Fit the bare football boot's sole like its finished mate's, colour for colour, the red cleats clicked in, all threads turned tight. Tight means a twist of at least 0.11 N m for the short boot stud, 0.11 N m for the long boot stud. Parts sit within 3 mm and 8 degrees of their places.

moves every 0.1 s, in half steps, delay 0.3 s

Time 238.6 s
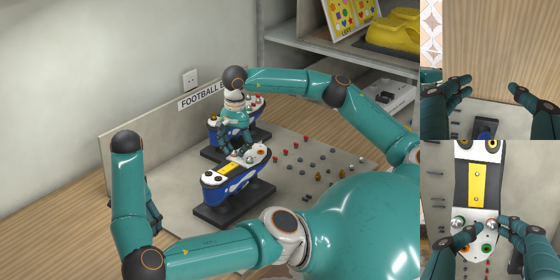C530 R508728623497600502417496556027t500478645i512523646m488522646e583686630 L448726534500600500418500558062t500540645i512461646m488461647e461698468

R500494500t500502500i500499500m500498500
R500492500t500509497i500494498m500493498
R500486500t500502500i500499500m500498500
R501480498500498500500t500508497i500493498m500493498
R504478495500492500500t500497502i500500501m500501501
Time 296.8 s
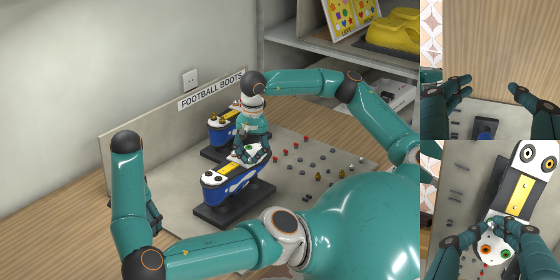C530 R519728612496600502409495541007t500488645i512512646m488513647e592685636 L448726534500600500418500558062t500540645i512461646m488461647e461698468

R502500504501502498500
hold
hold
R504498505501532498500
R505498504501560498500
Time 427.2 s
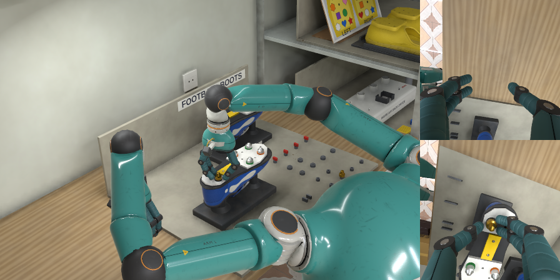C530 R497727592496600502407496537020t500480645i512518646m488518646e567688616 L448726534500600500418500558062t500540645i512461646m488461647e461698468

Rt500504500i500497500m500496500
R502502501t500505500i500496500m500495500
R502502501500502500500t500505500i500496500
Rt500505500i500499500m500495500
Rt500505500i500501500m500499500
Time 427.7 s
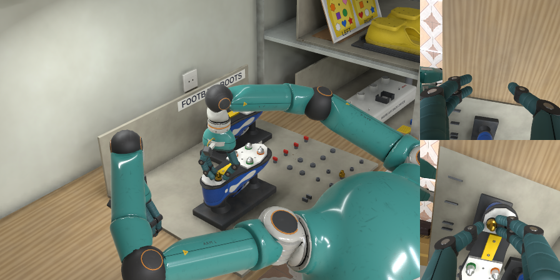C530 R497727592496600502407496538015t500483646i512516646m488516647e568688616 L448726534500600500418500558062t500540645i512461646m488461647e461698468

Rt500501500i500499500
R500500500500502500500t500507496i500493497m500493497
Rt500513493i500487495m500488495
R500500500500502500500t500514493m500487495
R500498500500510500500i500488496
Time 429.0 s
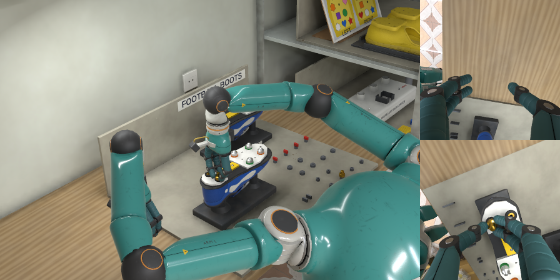C530 R497728591499600504469496595008t500488645i512514646m488512646e567684612 L448726534500600500418500558062t500540645i512461646m488461647e461698468

R497498500500610500500t500518491i500485494m500487495
R497498500500610500500
R499498502502610501500t500519490i500484493m500487494
R499498502502610501500
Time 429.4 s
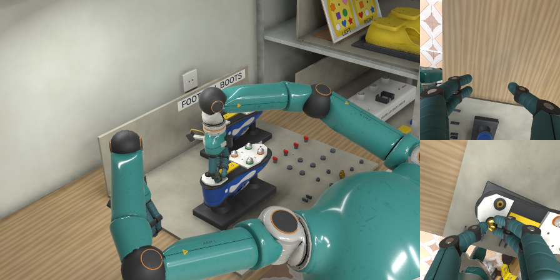C530 R496728591502600504549495587007t500488645i512514646m488511646e565683609 L448726534500600500418500558062t500540645i512461646m488461647e461698468

R500498503500610500500e503486492
R500498503500610500500
R500498503502612501500
R502498501502606501500
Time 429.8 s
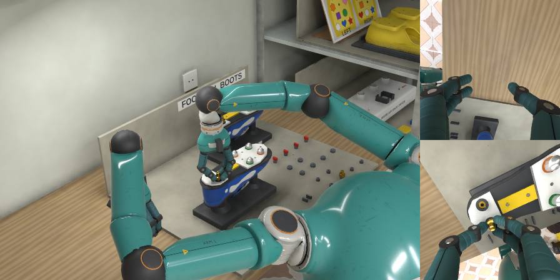C530 R495728592504600502594495533007t500488645i512514646m488511646e565682608 L448726534500600500418500558062t500540645i512461646m488461647e461698468

R503498500500576500500
R500498497500542500500i500487494m500484493
R501498496500520500500
hold
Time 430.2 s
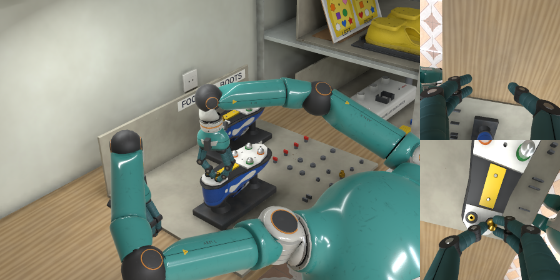C530 R495728593504600498589496454007t500488645i512512646m488513646e566679607 L448726534500600500418500558062t500540645i512461646m488461647e461698468

hold
R499498494499498502500t500514494i500491497m500487495
R499498494499494502500t500505498i500497499m500495499
R499500494499486502500t500499500i500501500m500501500
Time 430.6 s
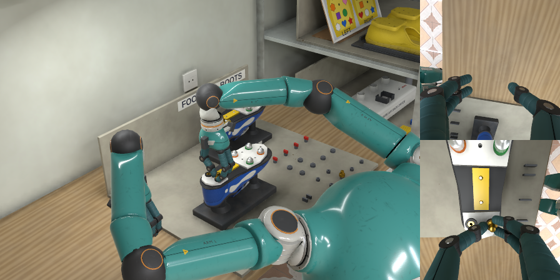C530 R495728593504600498578496437007t500488645i512511645m488514646e566678608 L448726534500600500418500558062t500540645i512461646m488461647e461698468

R499500492498474499500t500498500i500502500m500502500
R500500493498442499500t500497500i500504500m500504500
R500502493500408500500m500504500
R502502494500392500500t500499499i500502499m500502500
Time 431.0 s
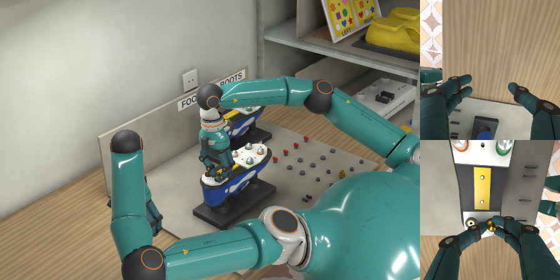C530 R495728593503600498581496441009t500487645i512512646m488514647e567678608 L448726534500600500418500558062t500540645i512461646m488461647e461698468

R502500497500392500500
R501500498498394499500
R501502498498394499500
R503502500500392500500t500499501i500500501
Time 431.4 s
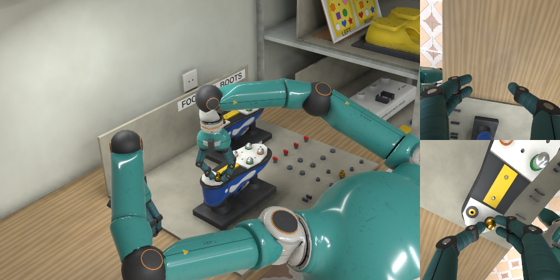C530 R496728592504600500600496496016t500484645i512516646m488518647e565680608 L448726534500600500418500558062t500540645i512461646m488461647e461698468

R503500500500392500500
R503500500500392500500t500499500
R503500500500398500500t500499500i500501500
R502498501500428500500
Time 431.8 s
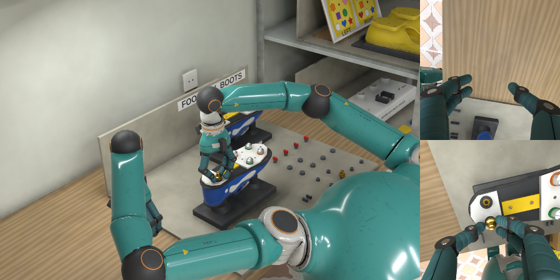C530 R496728591503600503565495576017t500483645i512517646m488518647e565683610 L448726534500600500418500558062t500540645i512461646m488461647e461698468

R500500500498460499500
Rm500501500
R500500500500496500500t500499500e503494500
hold
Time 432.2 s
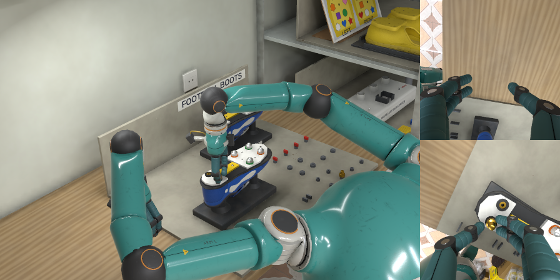C530 R496728591500600505507495600019t500482645i512518646m488518647e566684612 L448726534500600500418500558062t500540645i512461646m488461647e461698468

hold
hold
Rt500503500i500497500m500496500
R500500500500502500500t500504500i500496500m500495500
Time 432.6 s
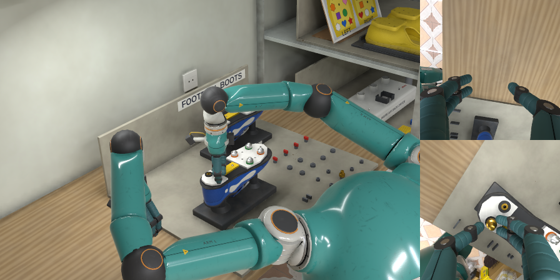C530 R496728591500600504503496600020t500481645i512518646m488519647e566683612 L448726534500600500418500558062t500540645i512461646m488461647e461698468

Rm500495500
R500500500500502500500t500504500i500501500m500495500
Rt500504500m500495500
Rt500499500m500495500
R500500500500502500500m500494500
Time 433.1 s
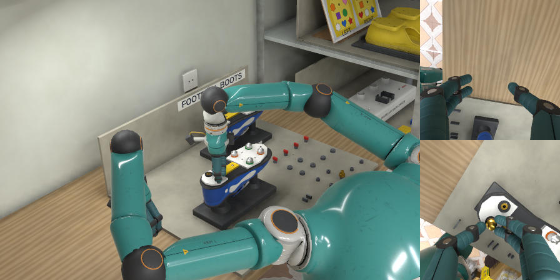C530 R496728591500600504504496600012t500485645i512516646m488513647e566683612 L448726534500600500418500558062t500540645i512461646m488461647e461698468

Rm500494499
Rt500501500m500498499
R498500499500506500500t500507498i500496499m500494497
R498500499500526500500t500510496i500493498m500492496
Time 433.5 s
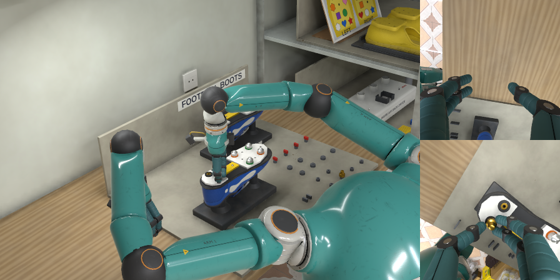C530 R497728592500600504505496600012t500484645i512517646m488510648e566683612 L448726534500600500418500558062t500540645i512461646m488461647e461698468

R498500499500546500500
R498500499500556500500t500510496i500493498m500490496
R498500499500556500500t500511496i500491497m500490496
R497500500500546500500t500512495i500490496
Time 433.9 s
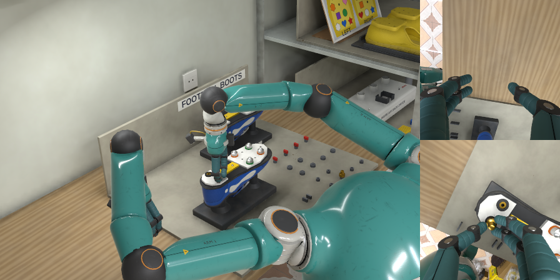C530 R496728591501600504519496598008t500487644i512515646m488509647e566683611 L448726534500600500418500558062t500540645i512461646m488461647e461698468

R497500500500532500500t500513494i500489496m500491496
R500500500502516501500t500514493i500488495m500490495
Rt500516491i500486494m500488494
Rt500517491i500485494
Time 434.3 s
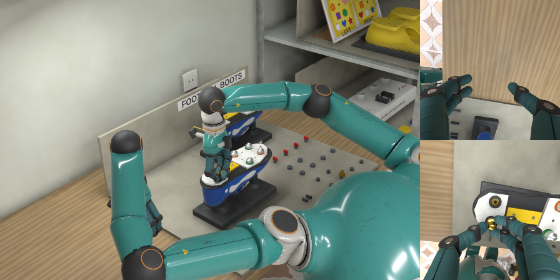C530 R496728591503600503553496585005t500488644i512515646m488506646e566683610 L448726534500600500418500558062t500540645i512461646m488461647e461698468

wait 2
R497500500500532500500
R497500500500560500500
R497500500500556500500
R499502502500538500500i500483493m500499500
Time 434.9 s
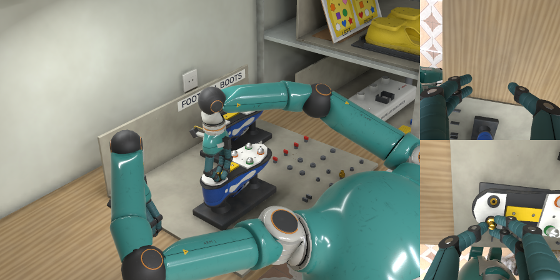C530 R496728591502600504556495583005t500489644i512515646m488506646e566682610 L448726534500600500418500558062t500540645i512461646m488461647e461698468

R502502501500520500500m500495497
hold
hold
R502502501498530499500
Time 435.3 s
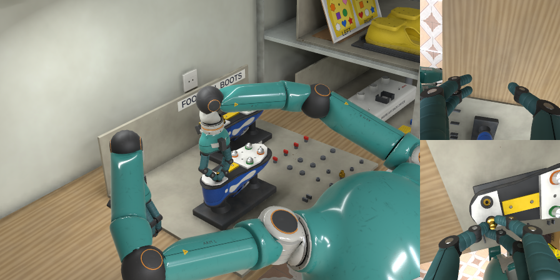C530 R495727591504600503582495557000t500490643i512515646m488498642e565682608 L448726534500600500418500558062t500540645i512461646m488461647e461698468

R502502501500558500500
R500504500500554500500
R501504498500536500500
R503504500498518499500
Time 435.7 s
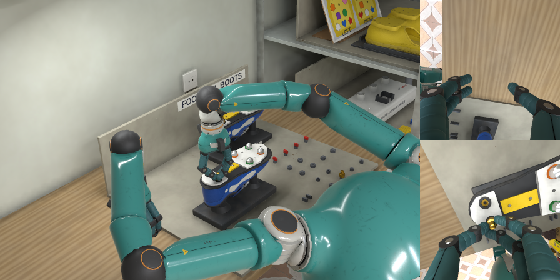C530 R495727591504600502588496547000t500490643i512514646m488498642e565682608 L448726534500600500418500558062t500540645i512461646m488461647e461698468

Rt500514494m500495498
hold
hold
R501504498501530498500
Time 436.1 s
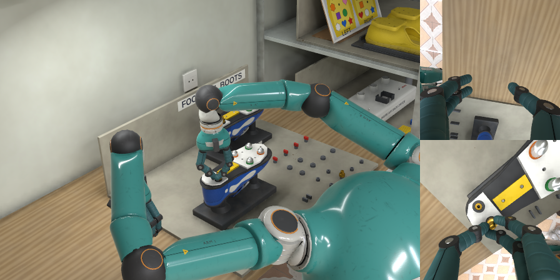C530 R495727592504600501598496520000t500490643i512514645m488498642e565681608 L448726534500600500418500558062t500540645i512461646m488461647e461698468

R501506498501558498500
R501506498500554500500
R501506498500536500500
R502506497498520499500
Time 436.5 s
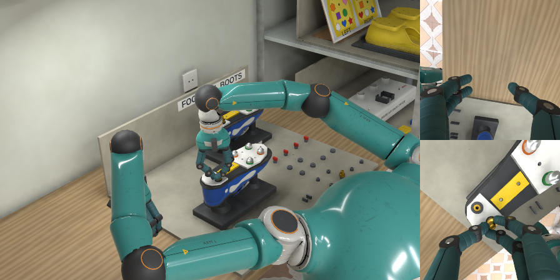C530 R495727592504600500600496499000t500490643i512514645m488497642e565681607 L448726534500600500418500558062t500540645i512461646m488461647e461698468

R502506497
hold
hold
R501506498500530500500e501494498
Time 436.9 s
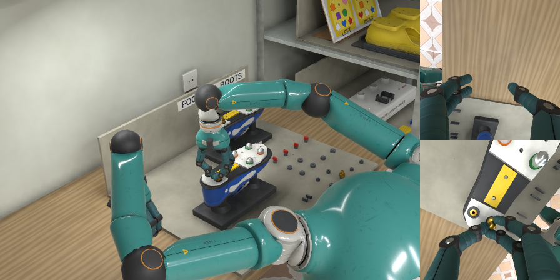C530 R495727592504600499598496482000t500490643i512514645m488498642e565680607 L448726534500600500418500558062t500540645i512461646m488461647e461698468

R501508498500558500500
R501508498500556500500
R501508498498536499500
R501508496498518499500
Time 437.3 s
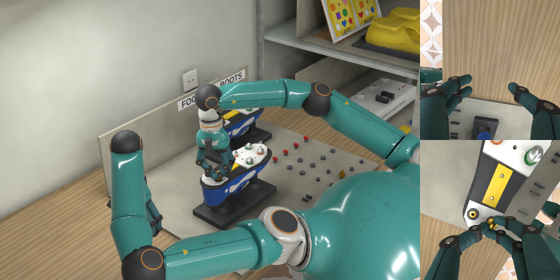C530 R495727592504600499592496462000t500490643i512514645m488498642e566679607 L448726534500600500418500558062t500540645i512461646m488461647e461698468

R501508496
Rm500494497
hold
hold
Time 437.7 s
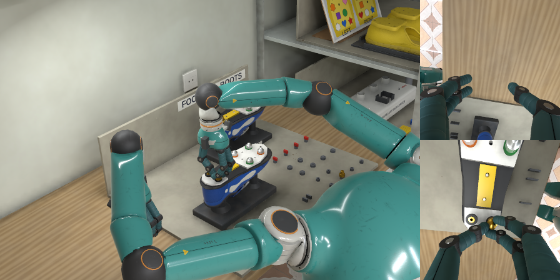C530 R495727592503600498584496447000t500490643i512513645m488498642e566679607 L448726534500600500418500558062t500540645i512461646m488461647e461698468

Rt500507497i500492497m500497498
R501508496498496499500t500500499i500499500m500499500
R502508497498488499500t500499500i500502500m500502500
R504508498500484500500t500498500i500503500m500504500
R503508500500486500500t500497500i500504500m500506501
R504506501498488499500t500492501i500508501m500517504
Rt500489501i500510501m500526505
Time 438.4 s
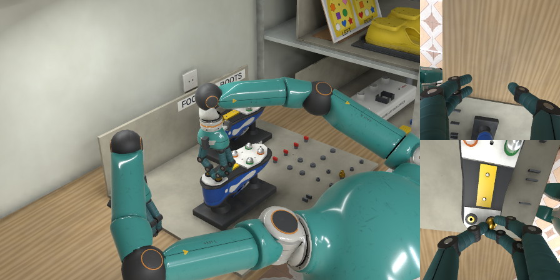C530 R495727592504600498587496451001t500488644i512515645m488497642e566679607 L448726534500600500418500558062t500540645i512461646m488461647e461698468

Ri500506501m500532507
Rt500497501i500500501m500531506
Ri500497500m500512502
Rt500500501m500498500
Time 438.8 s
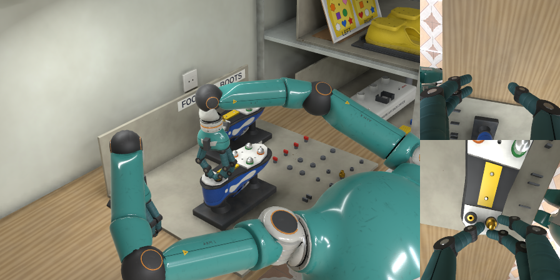C530 R495728592504600498590496456016t500480644i512522646m488504641e566679608 L448726534501600500418500558062t500540645i512461646m488461647e461698468

Rm500492500
Rt500502501i500497500m500497500
R500502500502498504500t500503500i500496500m500495500
R500502500504494508500m500495500
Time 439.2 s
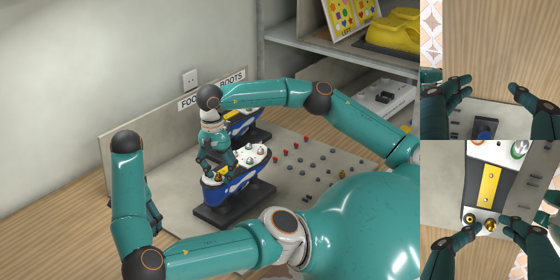C530 R496728592504600498590496457030t500478645i512522646m488527647e566679608 L448726534500600500418500558062t500540645i512461646m488461647e461698468

R503500500504488505500m500494500
R501500498502478501500t500505499i500497499m500497499
R500500497498452499500t500500501i500500501m500498500
R498500499498424496500t500499500i500501500
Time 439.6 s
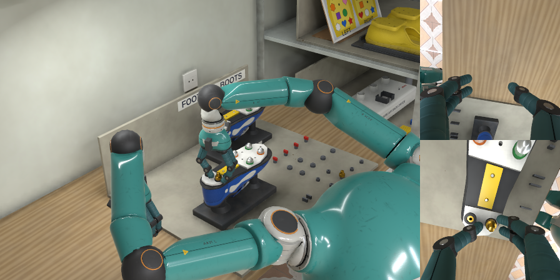C530 R495728592500600500591500460023t500480645i512519646m488521647e568678610 L448726534500600500418500558062t500540645i512461646m488461647e461698468

R498498499500410497500
R500500497501408496500t500499500
R501500496501408496500
R502500497501406496500
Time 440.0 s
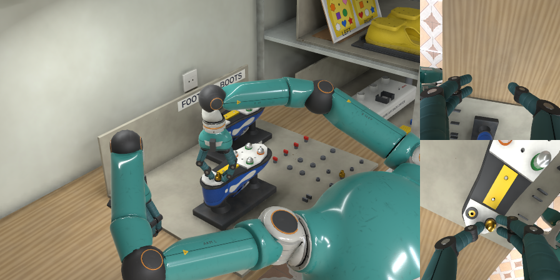C530 R495728592502600500600498501020t500481645i512518647m488519647e566681610 L448726534500600500418500558062t500540645i512461646m488461647e461698468

R501498498501408498500
R503500500500410500500
R503500500500434500500
R500500500500462500500
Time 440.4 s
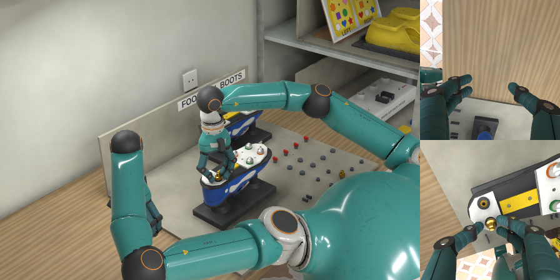C530 R496728591503600503576496565021t500480645i512519646m488519647e565682609 L448726534500600500418500558062t500540645i512461646m488461647e461698468

R498500499500482500500
hold
hold
R498500499500502500500t500503500i500498500m500496500
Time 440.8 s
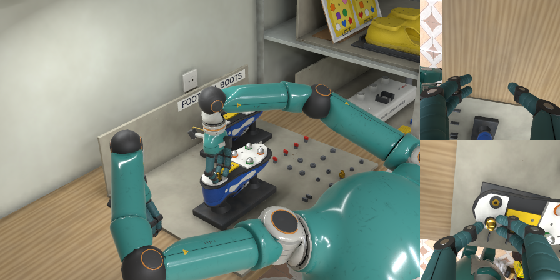C530 R496728591502600504544496590021t500480646i512519646m488519647e566683610 L448726534500600500418500558062t500540645i512461646m488461647e461698468

R496498499t500505500i500496500m500495500
R497498500500502500500t500505500m500494500
Rt500505500i500496500m500497500
R500500500500502500500t500505500i500496500m500499499
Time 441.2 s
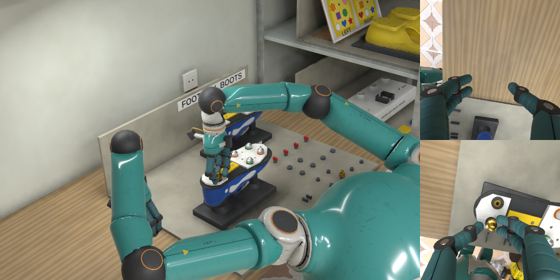C530 R496728591502600504542496591018t500482646i512518646m488517647e565683610 L448726534500600500418500558062t500540645i512461646m488461647e461698468

Rt500503500i500496500m500500499
R500500497500502500500t500504498i500497499m500494498
Rt500511495i500492497m500487496
Rt500514493i500489495m500485495
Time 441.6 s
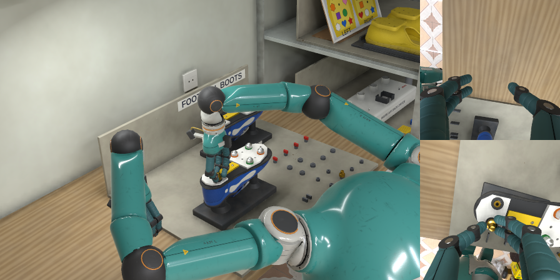C530 R495727591502600504543496590011t500487646i512515647m488515647e565683610 L448726534500600500418500558062t500540645i512461646m488461647e461698468

R500500500500506500500t500514493i500488495m500485494
R500500500500526500500t500514493
R498500499500546500500t500515492i500488495m500485494e500492493
R498500499500556500500m500485494
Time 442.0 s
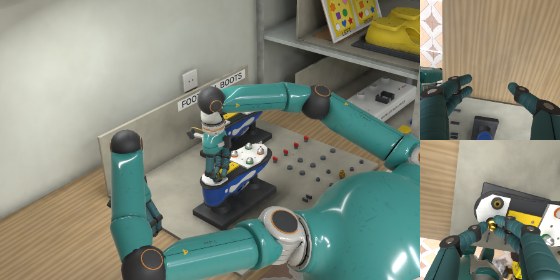C530 R495728591502600504544495590008t500488645i512513646m488514647e565683610 L448726534500600500418500558062t500540645i512461646m488461647e461698468

R500500497500556500500t500517491i500487494m500483493
R500500497500546500500t500517491i500487494m500482492
R502502497500532500500
R502502497500518500500t500516492i500488495m500481492
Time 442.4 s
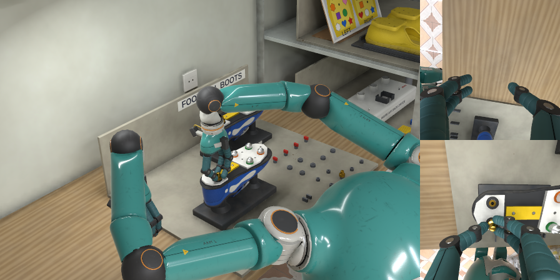C530 R495727591503600503571496570006t500490644i512512646m488514647e565682608 L448726534500600500418500558062t500540645i512461646m488461647e461698468

hold
hold
R502502494498530499500
R500502493498558499500
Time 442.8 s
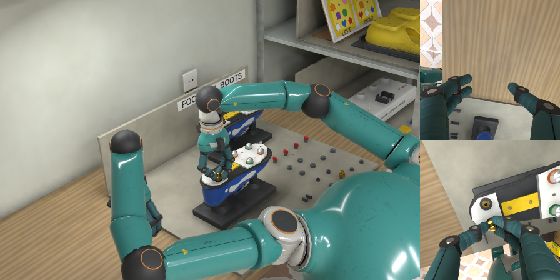C530 R495727592503600503584496554005t500490644i512511645m488514647e565682608 L448726534500600500418500558062t500540645i512461646m488461647e461698468

R500502493498554499500m500480491
R502502491498536499500
R503502490498520499500i500492496m500478490
hold
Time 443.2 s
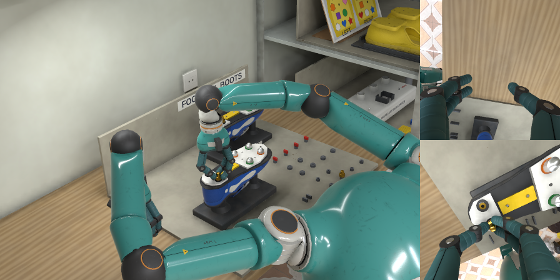C530 R495727592504600502595496531005t500490643i512509645m488515647e565681607 L448726535500600500418500558062t500540645i512461646m488461647e461698468

hold
R501502488498498499500t500512495i500495498m500483493
R503502487498494499500t500504498i500498499m500494498
R503502487498486499500t500499500i500501500m500501500
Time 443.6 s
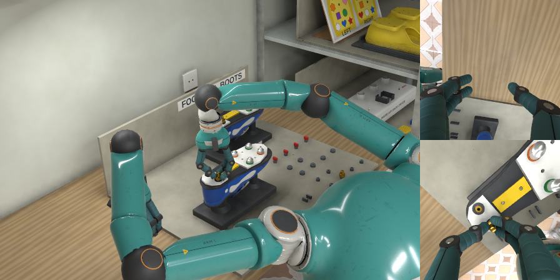C530 R495727593504600501598496518004t500490643i512508645m488515647e565681607 L448726535500600500418500558062t500540645i512461646m488461647e461698468

R503502487498474499500t500498500i500502500m500502500
R504502488498442499500t500497500i500504500m500503500
R507504490498408499500t500496500i500504500m500503500
R508502493498392499500i500504500
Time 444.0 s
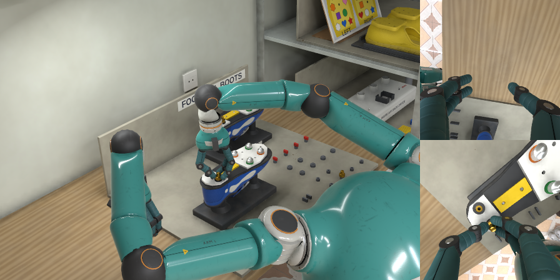C530 R495727592504600502597496525007t500489644i512509645m488517648e565681607 L448726535500600500418500558062t500540645i512461646m488461647e461698468

R505502496498390499500
R503502500498390499500i500501500
R502502501498398499500
R500500500500428500500
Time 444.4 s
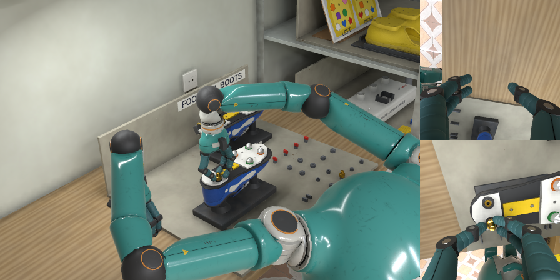C530 R495727591503600504569495573014t500485644i512514645m488519648e565682609 L448726534500600500418500558062t500540645i512461646m488461647e461698468

R501500498500460500500i500499500
R501500498500484500500i500498500
hold
hold
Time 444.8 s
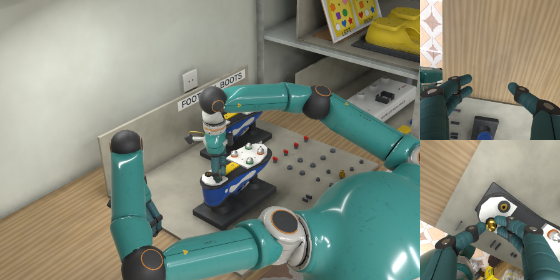C530 R496728591500600504502496600016t500485644i512515645m488520648e566684611 L448726534500600500418500558062t500540645i512461646m488461647e461698468

R500500500500498500500t500497501i500502500m500501499
R500500500500494500500t500496501i500504501
R500500500500492500500t500495501i500505501m500500499
R502500501500494500500
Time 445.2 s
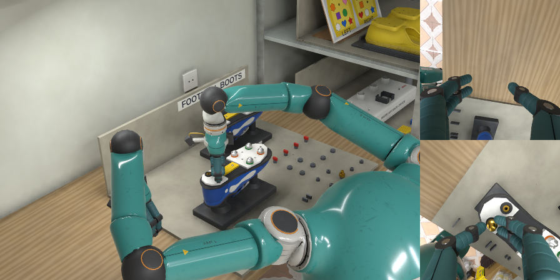C530 R496728591500600504497496600016t500485644i512515645m488520648e566684611 L448726534500600500418500558062t500540645i512461646m488461647e461698468

Rt500498501
hold
hold
Rt500505500i500496500m500495500
